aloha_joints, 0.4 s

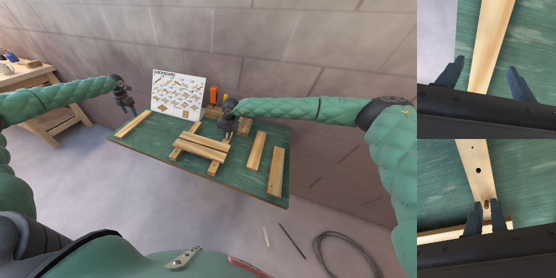R joints 86 26 -102 101 -97 76 -91, 738 20 56, 1 0 -100, -22 -98 0, 15. L joints 84 68 -94 79 89 -79 -1, 807 674 93, 1 0 -100, -21 -98 0, 74. Torso joints 681. Base. Head 11 45. Camera 144 20 641, 68 13 -72, 18 -98 0
[1.462, 1.186, -1.646, 1.380, 1.558, -1.374, -0.014, 0.67, 1.505, 0.450, -1.788, 1.755, -1.693, 1.335, -1.597, 0.14, 0.681, 0.000, 0.000, 0.000, 0.184, 0.790]

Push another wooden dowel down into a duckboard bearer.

[1.462, 1.185, -1.646, 1.379, 1.558, -1.374, -0.015, 0.67, 1.517, 0.452, -1.779, 1.762, -1.680, 1.347, -1.596, 0.14, 0.681, 0.000, 0.000, 0.000, 0.183, 0.790]
